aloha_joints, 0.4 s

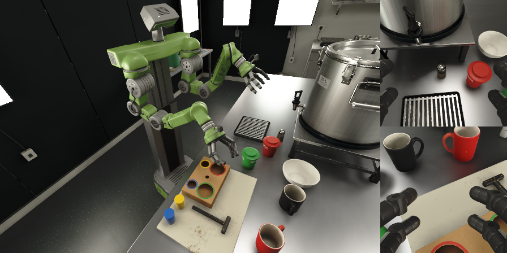R joints -12 -27 85 66 5 -86 135, 634 -160 170, 79 -16 -59, -19 -98 0, 57, tips 18 -36 147, 18 37 147, -18 37 147, -18 -37 146. L joints 8 -20 96 81 48 -132 139, 543 261 339, 78 11 -61, 14 -99 1, 110, tips 18 63 147, 18 -63 147, -18 -63 147, -18 63 147. Torso joints 703. Base. Camera 913 -609 751, -60 53 -60, 70 71 -8
[0.133, -0.349, 1.683, 1.406, 0.841, -2.308, 2.428, 0.87, 0.018, 0.063, 0.147, 0.018, -0.063, 0.147, -0.018, -0.063, 0.147, -0.018, 0.063, 0.147, -0.214, -0.467, 1.477, 1.143, 0.095, -1.505, 2.360, 0.45, 0.018, -0.036, 0.147, 0.018, 0.037, 0.147, -0.018, 0.037, 0.147, -0.018, -0.037, 0.146, 0.703, 0.000, 0.000, 0.000]

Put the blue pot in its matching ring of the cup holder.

[0.132, -0.346, 1.682, 1.406, 0.842, -2.312, 2.430, 0.88, 0.018, 0.063, 0.147, 0.018, -0.063, 0.146, -0.018, -0.063, 0.146, -0.018, 0.063, 0.147, -0.064, -0.532, 1.470, 1.234, 0.065, -1.545, 2.413, 0.45, 0.018, -0.037, 0.147, 0.018, 0.037, 0.147, -0.018, 0.037, 0.147, -0.018, -0.037, 0.146, 0.703, 0.000, 0.000, 0.000]
